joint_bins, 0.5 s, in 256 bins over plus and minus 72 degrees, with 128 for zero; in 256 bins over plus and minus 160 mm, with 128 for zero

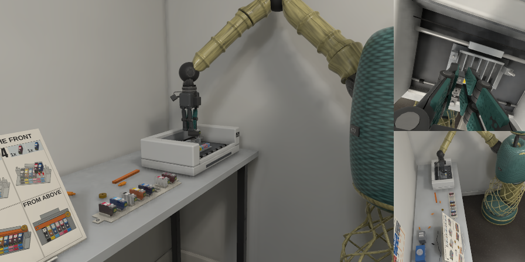R joints 146 31 4 103 141 47 -140, 720 -421 160, 1 1 -100, -45 -90 -1, 14. Torso joints 594. Base. Camera 575 926 409, 8 -98 -20, -100 -8 -2

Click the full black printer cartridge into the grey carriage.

128 130 129 128 125 129 129 0 128 128 128 128
